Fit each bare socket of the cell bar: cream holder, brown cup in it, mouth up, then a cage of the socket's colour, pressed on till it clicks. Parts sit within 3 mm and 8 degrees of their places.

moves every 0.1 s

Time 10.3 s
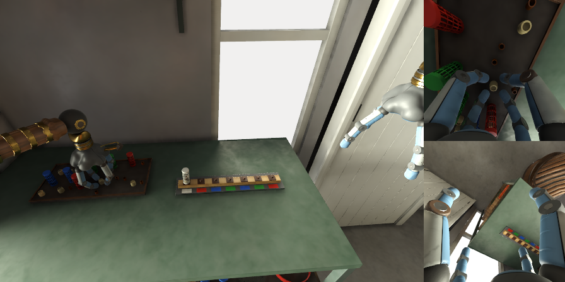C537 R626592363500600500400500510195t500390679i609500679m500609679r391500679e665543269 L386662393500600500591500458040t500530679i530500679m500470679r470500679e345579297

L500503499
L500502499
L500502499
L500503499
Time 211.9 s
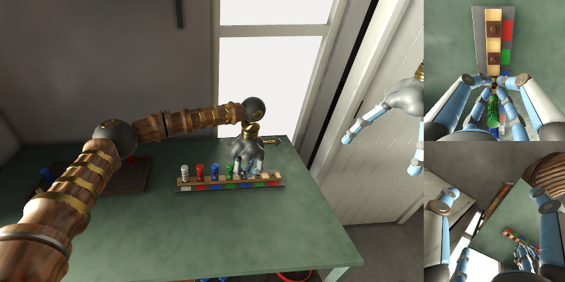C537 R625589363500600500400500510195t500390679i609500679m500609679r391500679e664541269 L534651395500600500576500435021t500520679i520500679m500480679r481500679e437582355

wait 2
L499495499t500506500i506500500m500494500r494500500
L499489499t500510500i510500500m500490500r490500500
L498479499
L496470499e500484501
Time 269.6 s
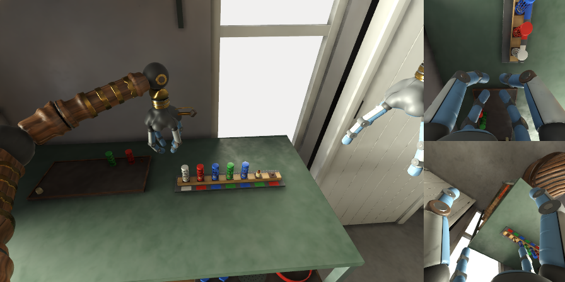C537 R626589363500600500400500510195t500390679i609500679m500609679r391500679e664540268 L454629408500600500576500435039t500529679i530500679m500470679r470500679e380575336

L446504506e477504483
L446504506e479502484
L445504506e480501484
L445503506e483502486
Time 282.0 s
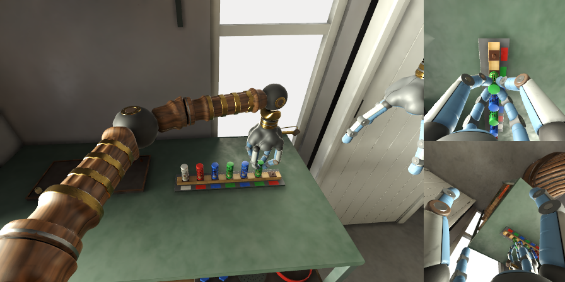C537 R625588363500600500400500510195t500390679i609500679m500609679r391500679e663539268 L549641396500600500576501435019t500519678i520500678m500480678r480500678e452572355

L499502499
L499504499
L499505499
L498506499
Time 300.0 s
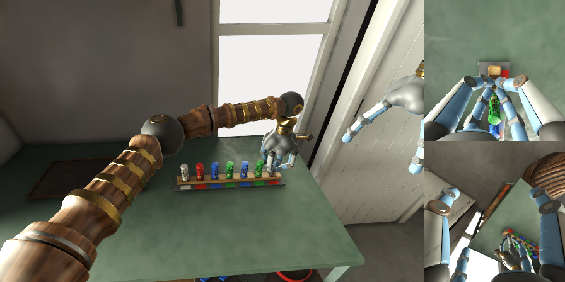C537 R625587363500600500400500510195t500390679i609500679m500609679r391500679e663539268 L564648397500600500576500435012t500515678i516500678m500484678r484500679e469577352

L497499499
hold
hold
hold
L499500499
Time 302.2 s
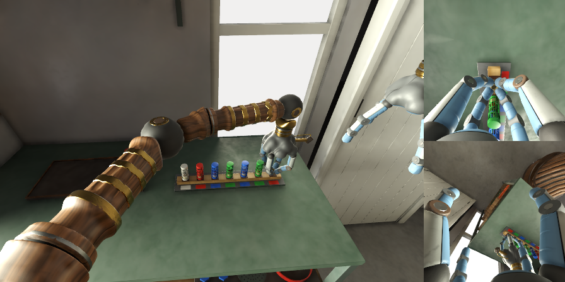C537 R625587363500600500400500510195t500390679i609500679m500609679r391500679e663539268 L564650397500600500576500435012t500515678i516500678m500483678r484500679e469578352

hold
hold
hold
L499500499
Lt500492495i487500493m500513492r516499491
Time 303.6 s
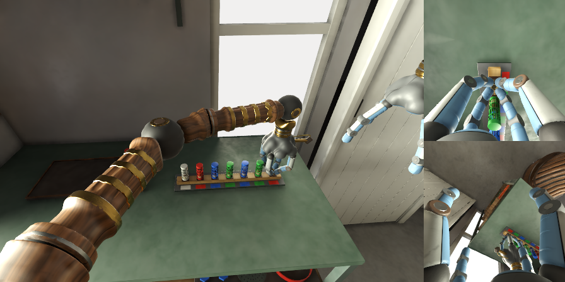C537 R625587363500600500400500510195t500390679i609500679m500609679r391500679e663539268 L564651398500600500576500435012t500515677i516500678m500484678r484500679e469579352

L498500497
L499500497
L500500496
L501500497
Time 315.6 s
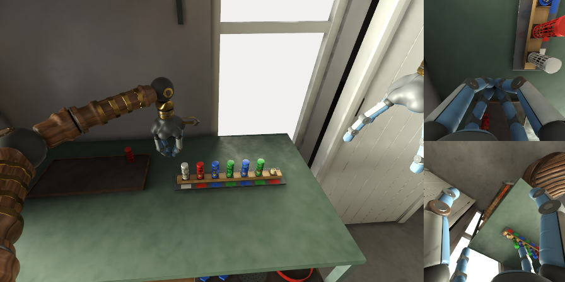C537 R626587363500600500400500510195t500390679i609500679m500609679r391500679e664538268 L461642414499600500576501435007t500513679i512500679m500487679r486500678e387578341

L551489491e533495517
L551492489e534498516
L551489490e536496515
L550489490e538496515
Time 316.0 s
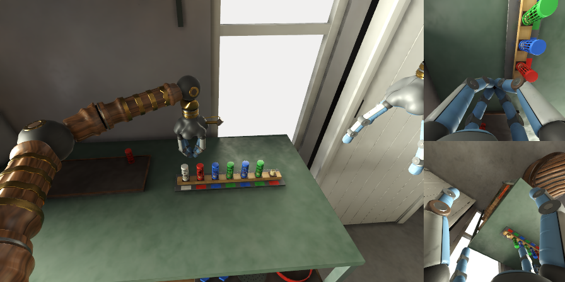C537 R625588363500600500400500510195t500390679i609500679m500609679r391500679e664539268 L484640411499600500576501435007t500513679i512500679m500487679r486500678e401578347

L550490490e539496514
L551491490e541496512
L551488491e542494511
L550489490e543494509
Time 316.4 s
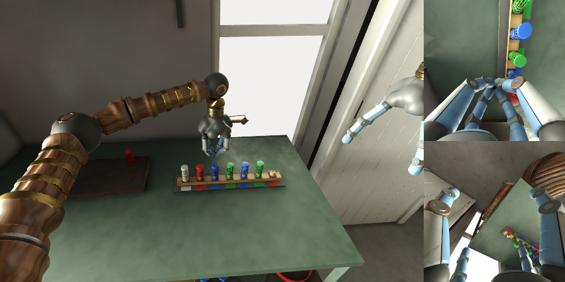C537 R625588363500600500400500510195t500390679i609500679m500609679r391500679e664539268 L507635407499600500576501435007t500513679i512500679m500487679r486500678e418574353

L550491489e545496508
L551489490e546493506
L550492490e548497504
L550488491e549494502
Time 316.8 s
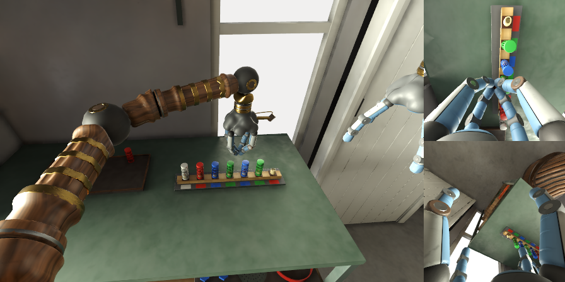C537 R625587363500600500400500510195t500390679i609500679m500609679r391500679e663538268 L530630403499600500576500435007t500513679i512500679m500487679r486500678e437570355

L550493490e550496499
L550498490e551498497
L548505490e549503495
L543512491e545505493
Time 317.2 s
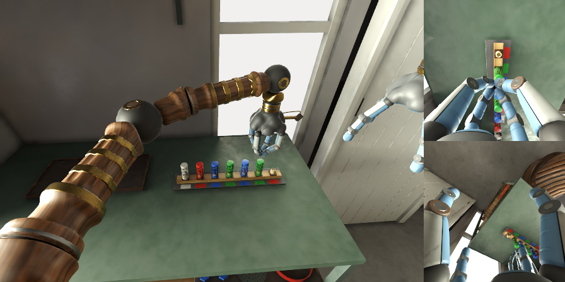C537 R625587363500600500400500510195t500390679i609500679m500609679r391500679e663538268 L552629399499600500576500435007t500513679i512500679m500487679r486500678e458569354

L532524493
L522530495m500511494r512501493
L512528497
L504524498
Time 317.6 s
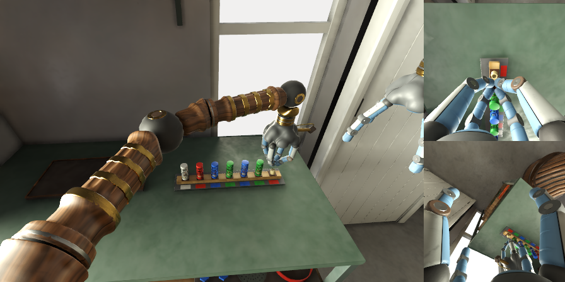C537 R625587363500600500400500510195t500390679i609500679m500609679r391500679e663538268 L563640397499600500576500435007t500513679i512500679m500487679r486500678e469575352

L500516499
L500509498
L499504498
hold
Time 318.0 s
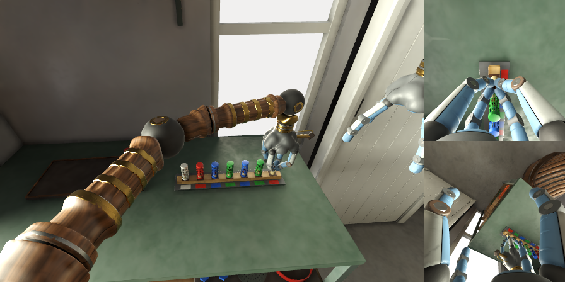C537 R625587363500600500400500510195t500390679i609500679m500609679r391500679e663538268 L564646397500600500576500435007t500513679i512500679m500487679r486500678e469578352

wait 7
L498499499
hold
hold
hold
L499500499
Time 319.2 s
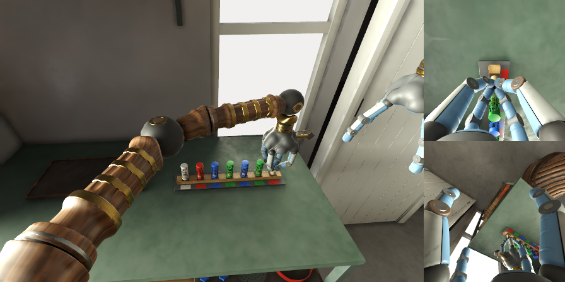C537 R625587363500600500400500510195t500390679i609500679m500609679r391500679e663538268 L564646397500600500576500435007t500513679i512500679m500487679r486500678e469578352

L499501499
L499502499
L499503499
L499503499
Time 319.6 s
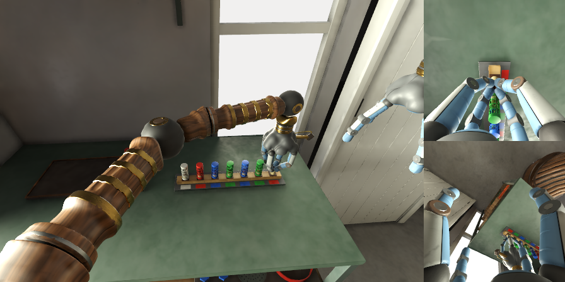C537 R625587363500600500400500510195t500390679i609500679m500609679r391500679e663538268 L564647398500600500576500435007t500513679i512500679m500487679r486500678e469579352

L499502499
L499502499e506498498
L499502499e507499499
L499503499m499510495
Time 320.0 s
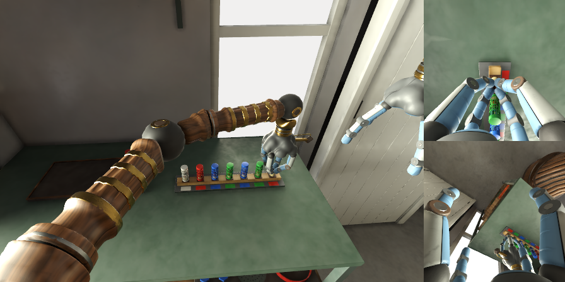C537 R625588363500600500400500510195t500390679i609500679m500609679r391500679e663539268 L564650398500600500576500435007t500513679i512500679m500487679r486500678e469580352

hold
R499499499
hold
hold
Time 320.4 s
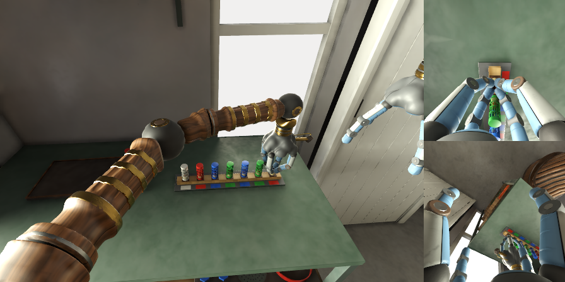C537 R625588363500600500400500510195t500390679i609500679m500609679r391500679e663539268 L564649398500600500576500435007t500513679i512500679m499486679r486500678e469579352

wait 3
Lt500494497i491500495m500508496r509500495
Lt500498499i497500499m500503499r503500499
Lt500501500i501500500m500499500r499500500
Lt500501500i501500500m500499500r499500500
Lt500502499i502500499m500498499r498500499
Lt500502500i502500500m500498500r498500500
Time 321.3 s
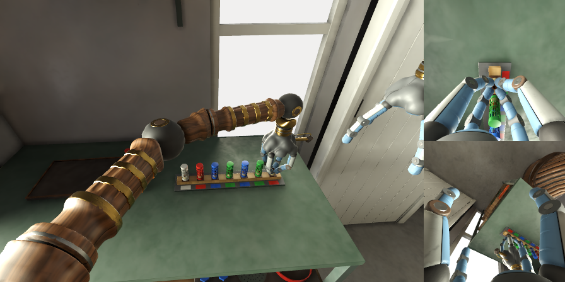C537 R625588363500600500400500510195t500390679i609500679m500609679r391500679e663539268 L564650398500600500576500435011t500515678i514500679m499484679r484500678e469579352

Lt500505500i506500500m500495500r495500500
Lt500505500i506500500
Li504500500r498500500
Lt500501500m501499500
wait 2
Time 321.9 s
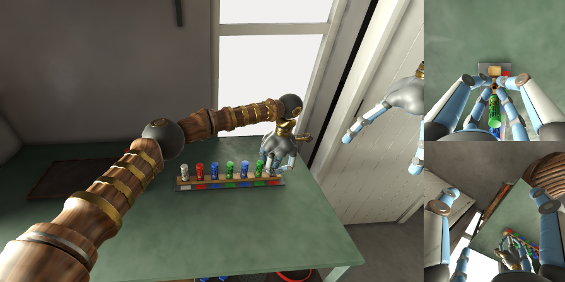C537 R625588363500600500400500510195t500390679i609500679m500609679r391500679e663539268 L564650398500600500576500435020t500520678i519500679m500480679r480500678e469580352

L499495499t500506500i506500500m500494500r494500500
L499489499t500510500i510500500m500490500r490500500
L498480499
L496471499
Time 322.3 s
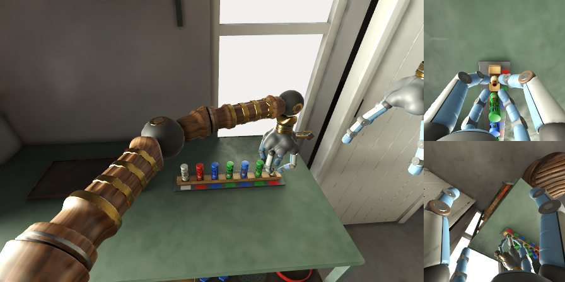C537 R625588363500600500400500510195t500390679i609500679m500609679r391500679e663539268 L564647398500600500576500435033t500527678i526500679m500474679r474500678e469578352

L491462500
R498499499 L483458501e492478502
Re499501505 L472460503e481478504
L463467504e472484505
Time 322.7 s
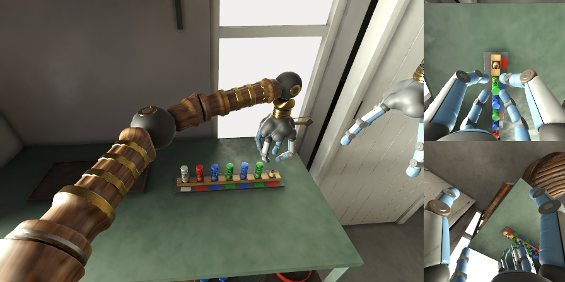C537 R625589363500600500400500510195t500390679i609500679m500609679r391500679e663540268 L557630399500600501576501435040t500530678i529500679m500470679r471500678e462570354

L454478506e465494505
L449484508
L446495507e458501502
Re499502504 L446502506e458503500
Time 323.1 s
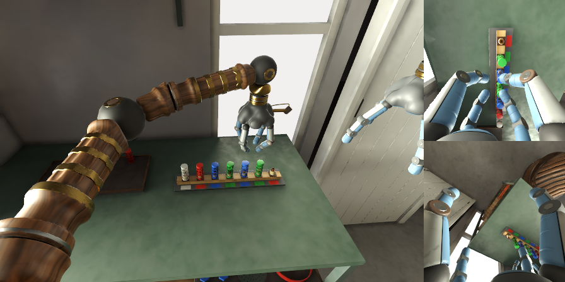C537 R625588363500600500400500510195t500390679i609500679m500609679r391500679e663540268 L539621401500600501576500435040t500530678i529500679m500470679r470500679e442566355

L447502507
L447502507
L446506506e460507495
L446504507
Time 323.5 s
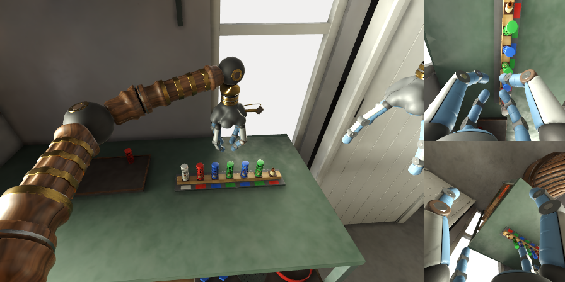C537 R625588363500600500400500510195t500390679i609500679m500609679r391500679e664539268 L513624405500600501576500435040t500530678i529500679m500470679r470500679e422569354

L447503507e463504492
L447504507e465503491
L447503507e466503489
Re499503504 L446504507e467505488
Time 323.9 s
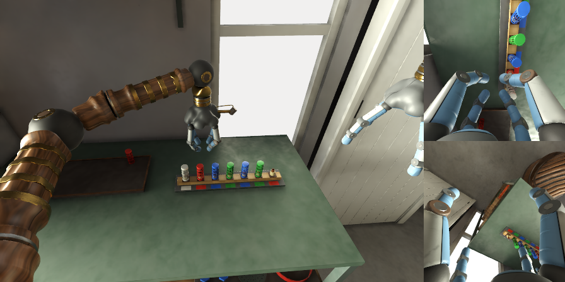C537 R625590363500600500400500510195t500390679i609500679m500609679r391500679e664540268 L490627408500600500576500435040t500530678i529500679m500470679r470500679e405572349

L446504507e468504487
Re498504505 L446505507e470505487
L447502507e472502486
Re498505506 L447504506e473505486
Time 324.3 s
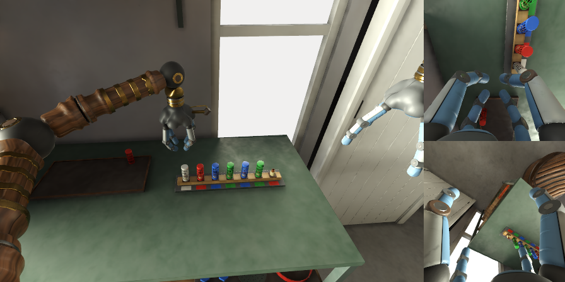C537 R625590363500600500400500510195t500390679i609500679m500609679r391500679e664540268 L467629412500600500576500435040t500530678i529500679m500470679r470500679e390574342

L447502507e475502486
L447505506e477505486
L447502507e479502486
L447504507e480502486
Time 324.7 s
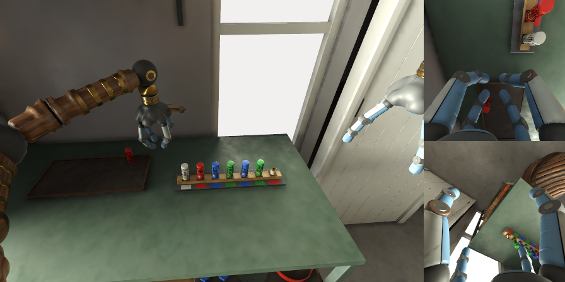C537 R625588363500600500400500510195t500390679i609500679m500609679r391500679e664539268 L444629415500600500576500435040t500530678i529500679m500470679r470500679e378574335

Re499501504 L447505507e482502487
L448504506e484503488
Re499497504 L454502506e487500490
L459504505e491503492
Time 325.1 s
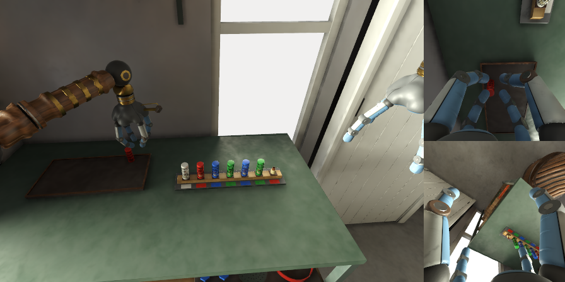C537 R626587363500600500400500510195t500390679i609500679m500609679r391500679e664539268 L422631418500600500576500435040t500530678i529500679m500470679r470500679e369573328

L467500504e494499495
L475503502
L484500502
L490499500
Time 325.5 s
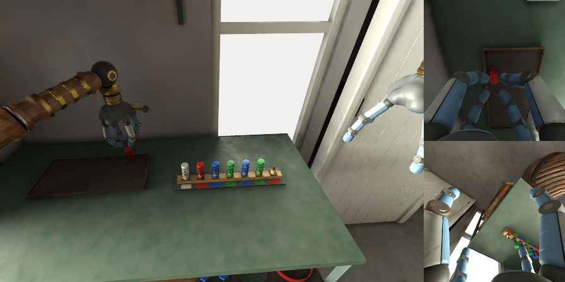C537 R626586363500600500400500510195t500390679i609500679m500609679r391500679e664538268 L410631420500600500576500435040t500530678i529500679m500470679r470500679e366573325

L495500499
L499499499
hold
hold
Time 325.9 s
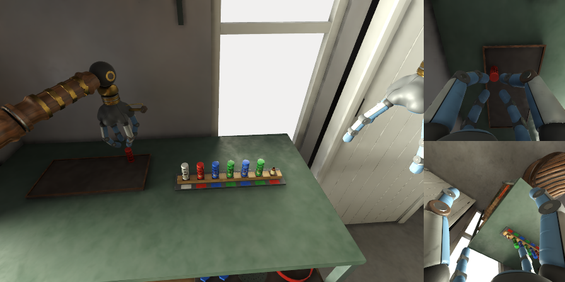C537 R626587363500600500400500510195t500390679i609500679m500609679r391500679e664538268 L409631420500600500576500435040t500530678i529500679m500470679r470500679e366573325

hold
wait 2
L501499499
hold
hold
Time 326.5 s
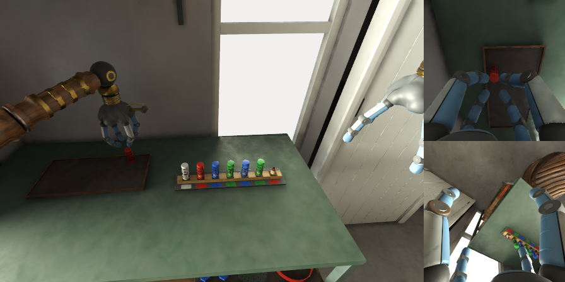C537 R626587363500600500400500510195t500390679i609500679m500609679r391500679e664539268 L410631420500600500576500435040t500530678i529500679m500470679r470500679e366573325

hold
L500503499
L500507499
L500514499
L499519499
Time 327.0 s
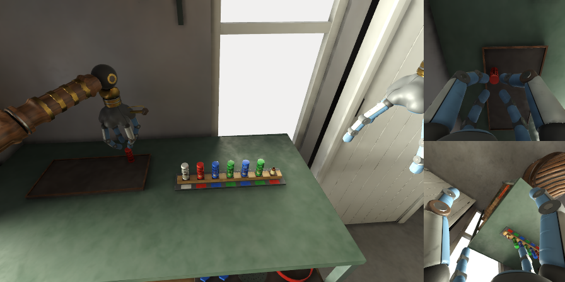C537 R626587363500600500400500510195t500390679i609500679m500609679r391500679e664539268 L410635420500600500576500435040t500530678i529500679m500470679r470500679e366576325

L499520499
L500518499
L500513499
L500508499e502502502
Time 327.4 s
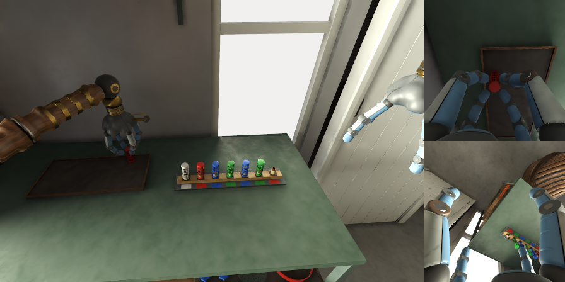C537 R626587363500600500400500510195t500390679i609500679m500609679r391500679e664539268 L410643420500600500576500435040t500530678i529500679m500470679r470500679e366580325

hold
hold
hold
hold
hold
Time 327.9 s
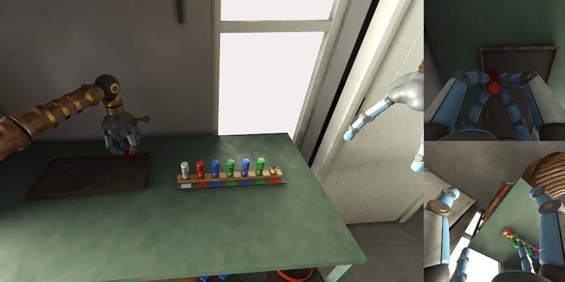C537 R626585363500600500400500510195t500390679i609500679m500609679r391500679e664538268 L410642420500600500576500435040t500530678i529500679m500470679r470500679e366578325

Lt500496500i495500500m500505500r504500500
hold
Lt500496500i495500500m500506500r504500500
Lt500496500i495500500m500506500r505500500
Lt500496500i495500500m500506500
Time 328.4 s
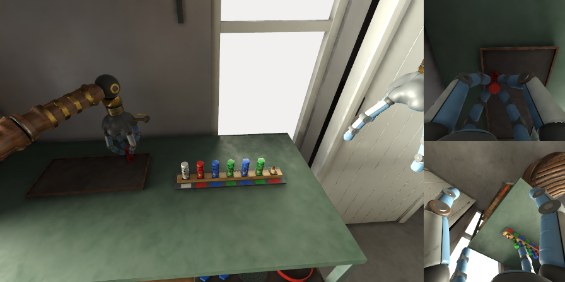C537 R626585363500600500400500510195t500390679i609500679m500609679r391500679e664538268 L410642420500600500576500435030t500525679i525500679m500475679r474500679e366578325

Lt500496500i495500499m500506499r505500500
Lt500496500i494500500m500506499r505500500
Lt500499499i498500499m500503498r501500499
Lt500493496i488500494m500513493r511500494
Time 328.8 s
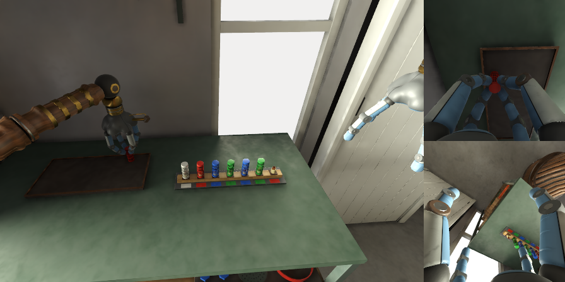C537 R626585363500600500400500510195t500390679i609500679m500609679r391500679e664538268 L410642420500600500576500435023t500522679i521500680m500479680r478500680e366578325

Lt500485491i478500486m500524486r522500487
Lt500480488i472500481m500529481r528500482
Lt500481489i473500482m500528482
Li474500483
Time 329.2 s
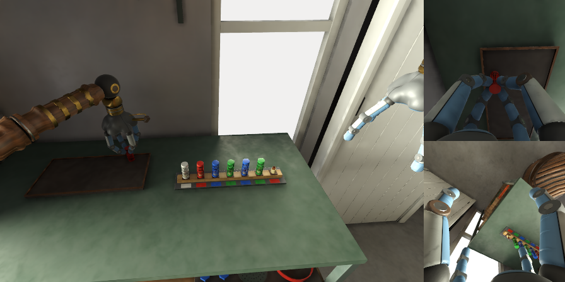C537 R626585363500600500400500510195t500390679i609500679m500609679r391500679e664538268 L410642420500600500576500435020t500521678i519500678m500481678r479501678e366578325

Lr526499484
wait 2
L500495499
L501490499
L508486498
